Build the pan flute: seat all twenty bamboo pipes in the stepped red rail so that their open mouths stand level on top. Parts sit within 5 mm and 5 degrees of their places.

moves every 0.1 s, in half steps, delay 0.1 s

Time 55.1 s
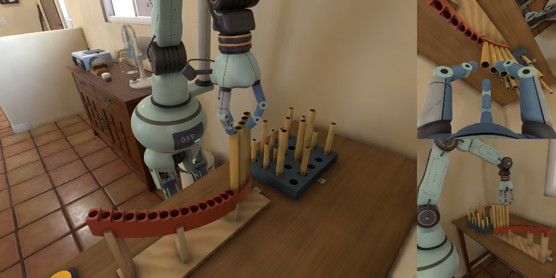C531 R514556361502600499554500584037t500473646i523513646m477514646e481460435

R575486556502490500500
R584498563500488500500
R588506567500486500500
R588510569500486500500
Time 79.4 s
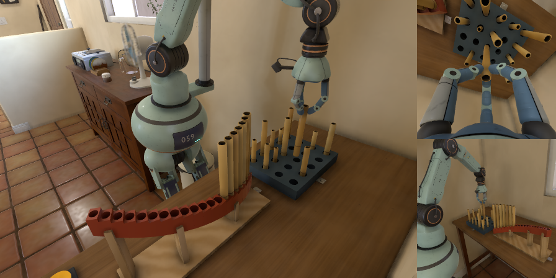C531 R566569401500600500583500556012t500486646i512506645m488507645e502465442

R448458437500496500500
R439466426500494500500
R437472423500494500500
R434474419500492502500i481492489
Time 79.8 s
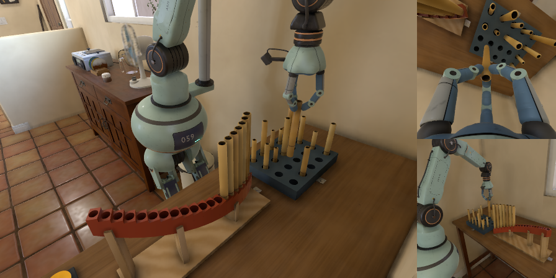C531 R554561386501600500581499559012t500486646i512506645m488507645e495463440

R432478419500492502500
R434480421498492500500
R434480421498492500500
R434480421500492502500
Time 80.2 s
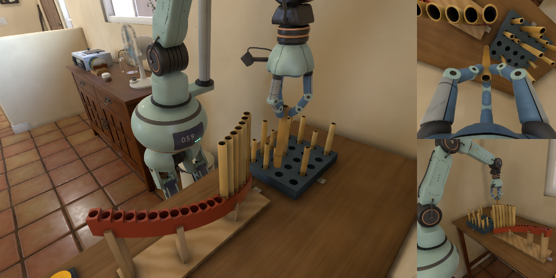C531 R539556369501600500577499564012t500486645i512507645m488507646e490463435

R432480419500492502500
R432482421500492502500
R431482423498494500500
R429482427498494500500
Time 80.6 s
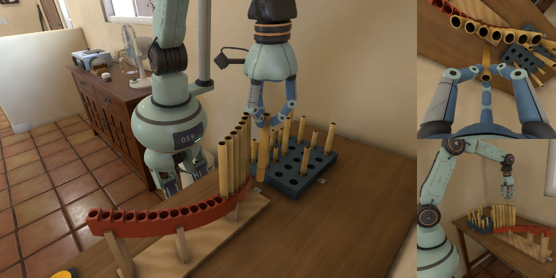C531 R526553354500600501574499568012t500486645i512507645m488507646e488466429

R427482430500494502500
R429484443500496502500
R434488459498496500500
R441490486i481493489m520488486
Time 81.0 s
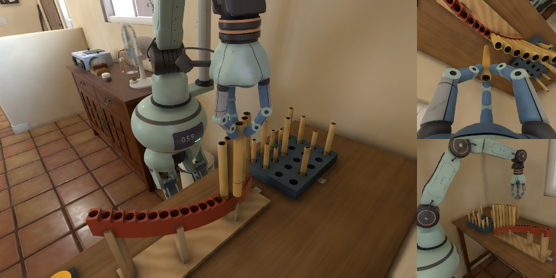C531 R509549339501600500571499571012t500486645i512507645m488507646e483469420

R445492507
R460502522
R473514529
R488518521
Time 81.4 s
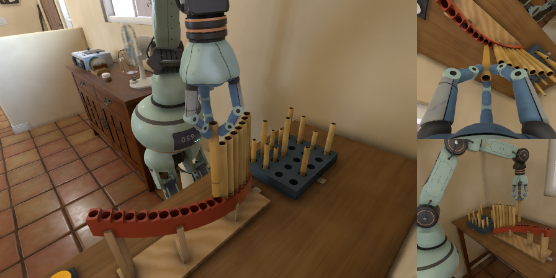C531 R499549342501600499570500571012t500486645i511507645m488507645e479465425

R497516512
R500510504
R500506500
hold
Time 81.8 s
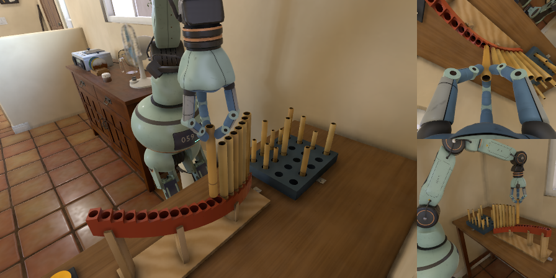C531 R499552344500600499570500571012t500486645i511507645m488507645e479465425

hold
hold
R506504503
R511510507
R511510507
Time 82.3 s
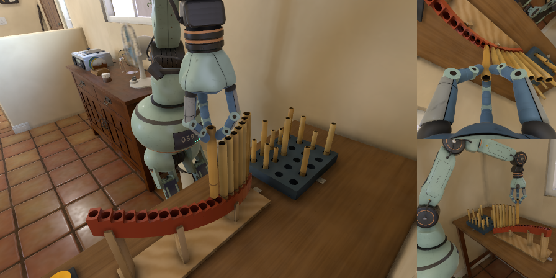C531 R500553344500600499570500571012t500486645i511507645m488507645e479465425

R510508505
R506512503
R502518502
R500520500
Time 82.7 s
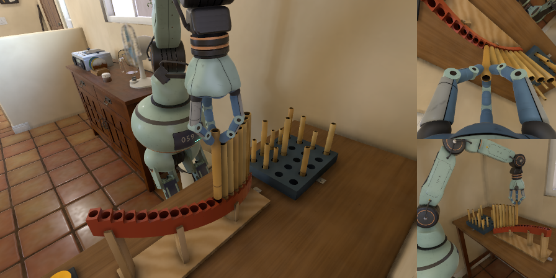C531 R501556345500600499570500571012t500486645i511507645m488507645e480465425

R500518500
R500512500
hold
hold
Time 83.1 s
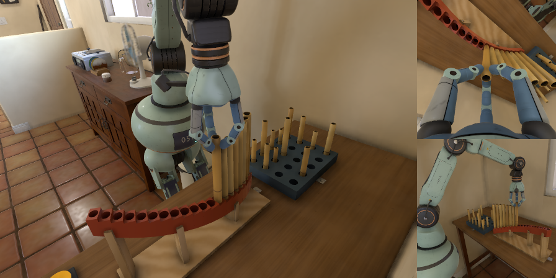C531 R501558345500600499570500571012t500486645i511507645m488507645e480466424

hold
R498506500t499514493i481493489m521488486
R498514502
R498524502500500498500
R498530502
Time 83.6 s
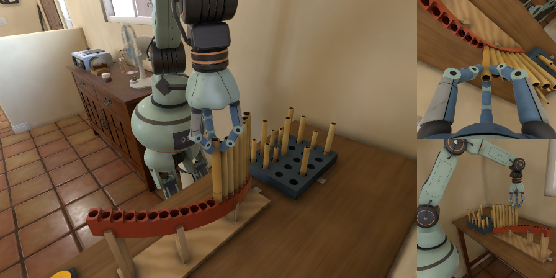C531 R501561345501600499570500571012t500486645i511507645m488507645e480466424

R498526500
R500520500
hold
hold
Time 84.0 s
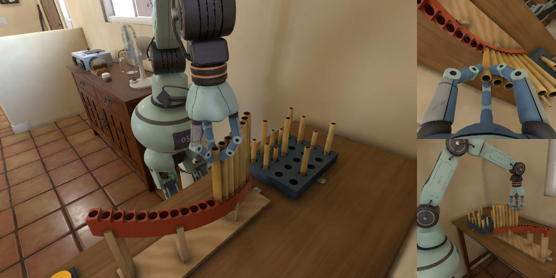C531 R501565345501600499570500571012t500486645i511507645m488507645e480467422

hold
Rt499510495i485495492m516491490
R500502500t500503498i495498497m506497497
R500500500t500499500i501500500m499500500
R500496500t500497500i503501500m498501500
R500486500t500495500i504502500m496502500
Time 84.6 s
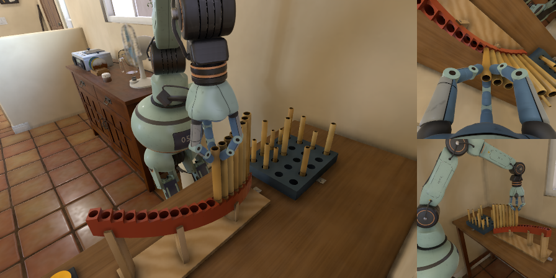C531 R501565345501600499570500571015t500484646i513508645m486508646e480467423

R502474502t500490500i509505500m491505500
R506460505i508505501
R511454511t500495501m494503501
R527460527
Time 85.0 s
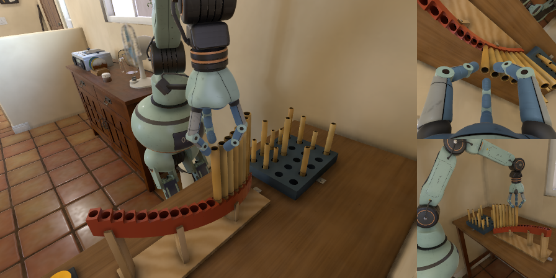C531 R502557347501600499570500571034t500474646i521512646m478513646e480465426

R546470547
R562482564
R571492573500502500500
R575498576t500499500
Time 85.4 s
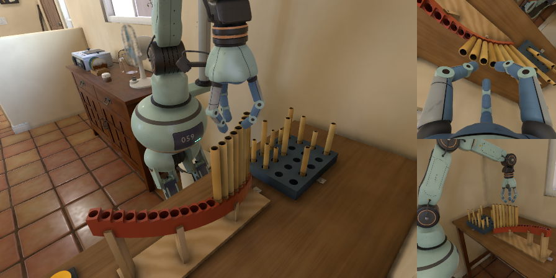C531 R512553357501600499571500571036t500474647i522513646m477513647e481461433

R577500578502502500500
R577504578502502500500
R575508578502502500500
R572514580502502500500
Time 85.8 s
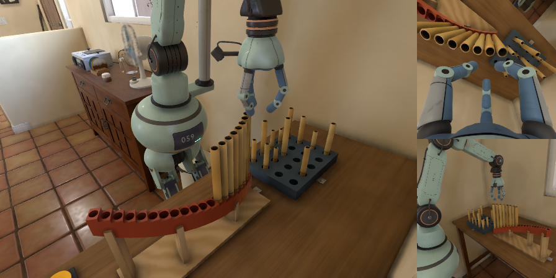C531 R531553376500600499572500569036t500473647i522513646m477513647e484458443

R570522581
R564530581502502500500
R562536581
R560540578500502498500
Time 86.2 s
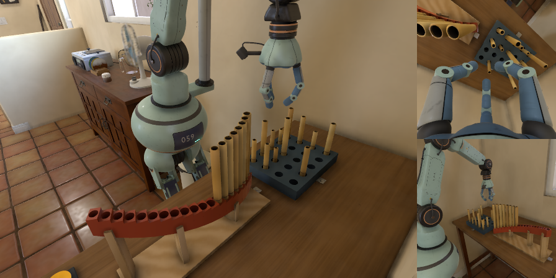C531 R545560395499600500573501568036t500473647i522513646m477513647e488458446

R557544576500504498500
R551544569
R544544559
R532544543
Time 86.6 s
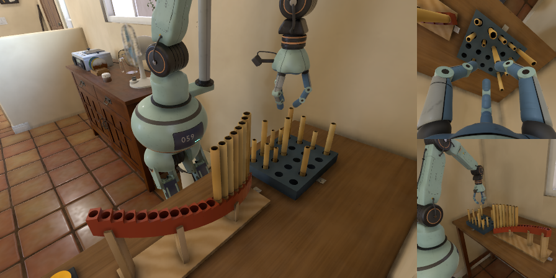C531 R556568408500600499574501567036t500473647i522513646m477513647e493459448

R519540528
R509530515502500500500
R504520504
R502512500
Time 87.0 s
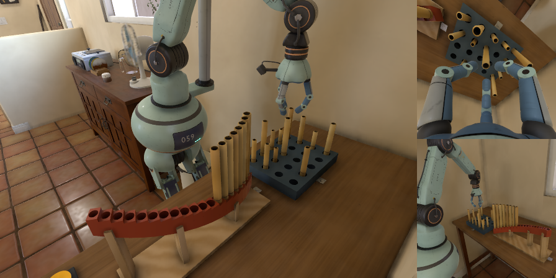C531 R560576414499600500574500567036t500473647i522513646m477513647e498461447

hold
hold
hold
R500510498
R500522498
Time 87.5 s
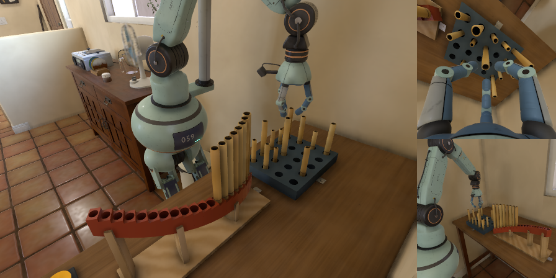C531 R560577414500600500574500567036t500473647i522513646m477513647e499462446

R500534500
R500540500
R500534500
R500522500
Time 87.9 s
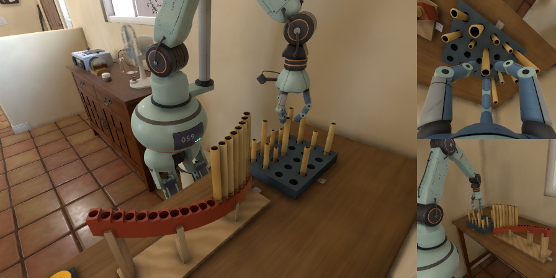C531 R560584414500600500574500567036t500473647i522513646m477513647e503465444

R498510500
hold
R500500500
hold
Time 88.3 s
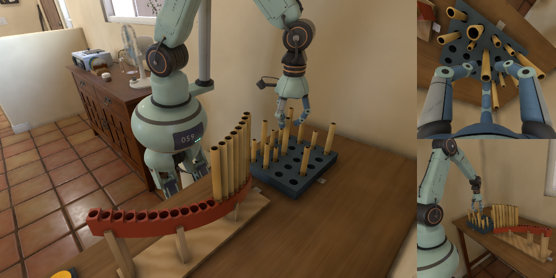C531 R560586414500600500574500567036t500473647i522513646m477513647e503465444

Rt500506500i496497501m505497500
Rt500512500i491494501m511494500
Rt500512500i490494500
Rt500503499i495497498m505497498
Rt500509496i488493494m512493494
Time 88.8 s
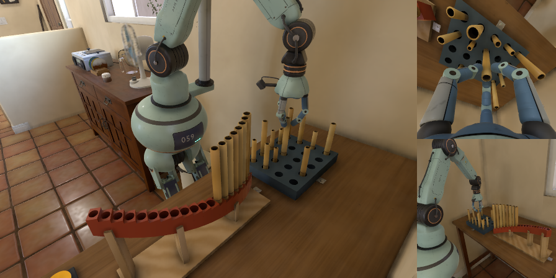C531 R560586414500600500574500567016t500484647i514508647m486508647e504465444

Rt500504499i495497498m505497498
Rt500510496i488494494m512494494
Rt500515493i481489489m519490489
R500498500t500517491i479488486m521488486
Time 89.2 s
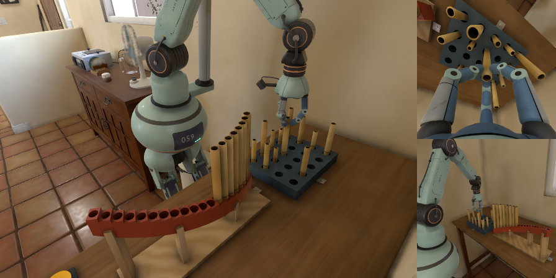C531 R560586414500600500574500567012t500486646i513507646m488507646e504465444

R500488500
R500474500t500515492
R500454500m521490487
R500438498
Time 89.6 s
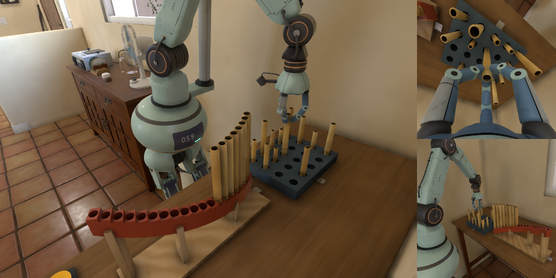C531 R560581414500600500574500567011t500487646i513507646m488506646e501463445

R501436486
R501440468
R494448443500500500500
R485452426
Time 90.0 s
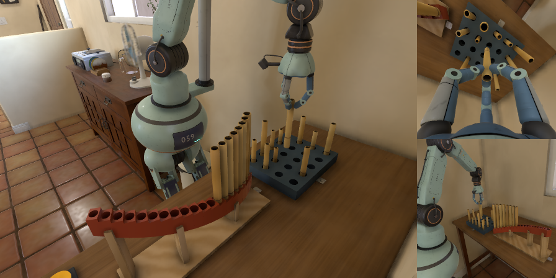C531 R559567407500600500574500567011t500487646i513507646m488506646e496461446

R470460417
R456468413
R448474412
R443474412
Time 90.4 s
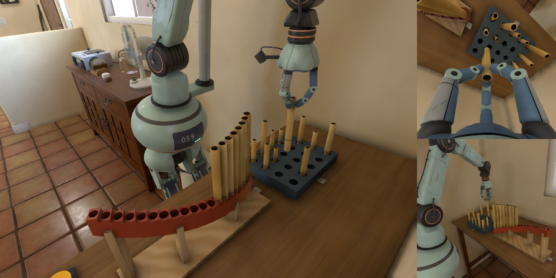C531 R552561391500600501574499567011t500487646i513507646m488506646e494461443

R438478413
R440480418
R438482417
R436482417
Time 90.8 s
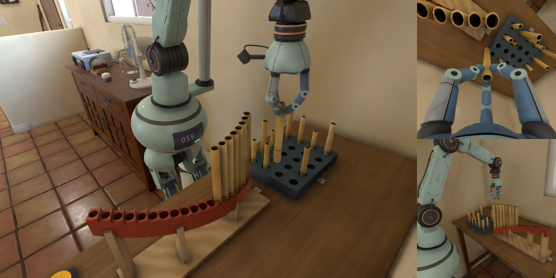C531 R537555369500600501574499567011t500487646i513507646m488506646e490463435

R436482417
R434484419
R434486419
R432486419500502500500
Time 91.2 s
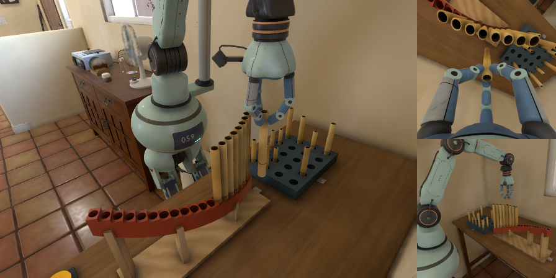C531 R523551351500600500574500567011t500487646i513507646m488506646e487466427

R431486425i478489486m521490487
R429486429
R431488443
R434490459
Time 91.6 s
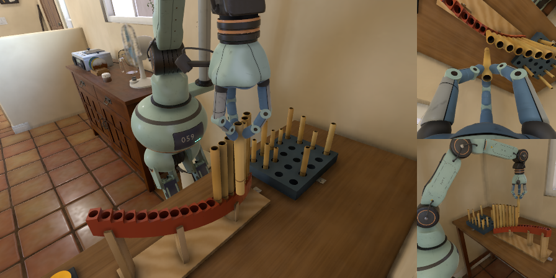C531 R508548336501600501575499567011t500487646i512507646m488506646e483471418

R441494486
R449498509
R461506526
R473514533
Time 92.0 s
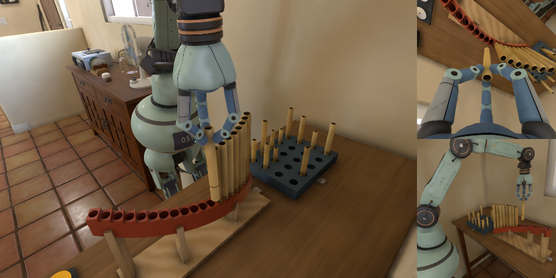C531 R496548337500600500575499567011t500487646i512507646m488506646e478468420

R488516523
R497516510
R502512504
R500506502
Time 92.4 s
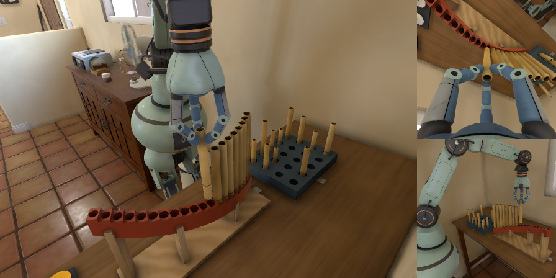C531 R495551340500600500575500567011t500487646i512507646m488506646e478467422

R500502500m521491487
hold
hold
R504506502
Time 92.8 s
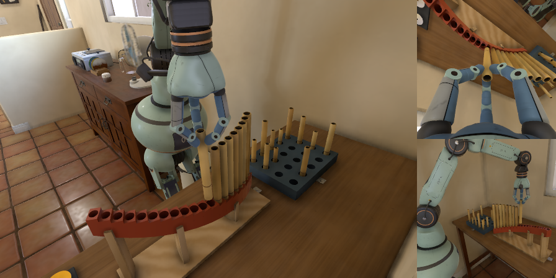C531 R495552340500600500575500567011t500487646i513507646m488507646e478467422

R506510505500500502500
R506510505
R504508504
R502512502
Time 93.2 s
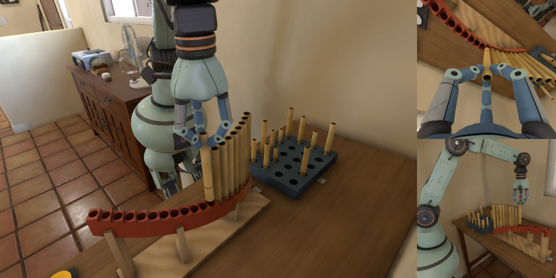C531 R496554341499600500575500567011t500487646i513507646m488507646e478467422

R502516502
R500520500
R500520500
R500512500
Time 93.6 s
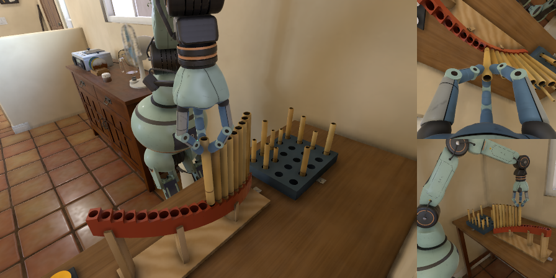C531 R496557341499600500575500567011t500487646i513507646m488507646e479467421

hold
hold
R502508500500500502500
R502516500
R502524500
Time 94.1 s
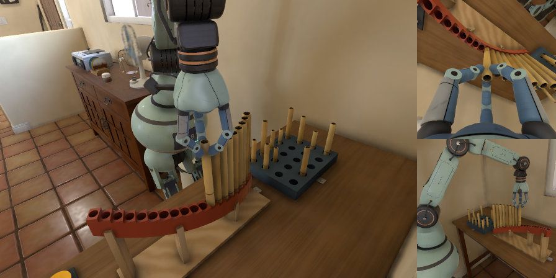C531 R496559341499600500575501567011t500487646i513507646m488507646e479468421

R502528500
R502526500m521492488
R500520500
R500510500
